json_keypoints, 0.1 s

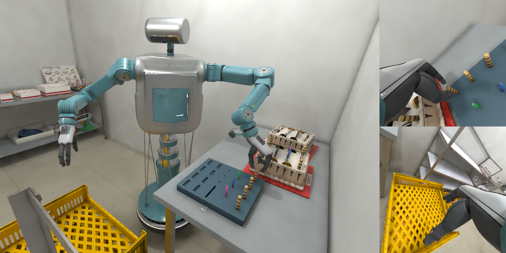R 325 -465 35, 0 0 -100, 100 0 0, 96, tips 15 -12 123, 21 106 124, 4 106 125. L 558 317 69, 0 0 -100, -73 -69 0, 12, tips 15 -28 124, 15 -66 126, 7 -43 74. Base. Camera 1135 -107 506, -90 20 -38, 19 98 5
{"right": {"points": [325.1, -465.2, 154.6, 267.1, -465.3, 34.6, 383.1, -465.3, 34.5], "thumb": [15.0, -12.0, 123.1], "index": [21.2, 105.6, 124.3], "middle": [4.0, 106.3, 125.3]}, "left": {"points": [558.2, 316.7, 188.9, 546.2, 306.1, 68.9, 569.3, 328.0, 68.9], "thumb": [14.9, -27.7, 124.2], "index": [14.9, -65.9, 125.5], "middle": [6.6, -43.2, 74.1]}, "base": [0.0, 0.0, 0.000]}

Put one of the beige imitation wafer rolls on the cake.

{"right": {"points": [324.8, -465.2, 154.4, 266.8, -465.3, 34.4, 382.8, -465.3, 34.3]}, "left": {"points": [557.1, 317.3, 165.3, 545.6, 306.6, 45.3, 568.7, 328.4, 45.3], "thumb": [14.9, -27.1, 124.3], "index": [14.7, -65.6, 125.4], "middle": [6.5, -43.5, 73.6]}}
